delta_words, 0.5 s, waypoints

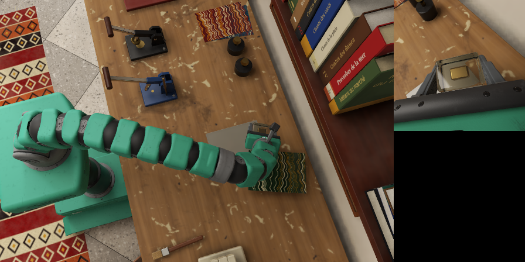R 231 1195 371, 13 70 71, 98 1 -19, 70. Camera 1300, 0 96 29, 100 0 0

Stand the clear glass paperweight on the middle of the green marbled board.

R right 46 near 100 cw 21 close 10
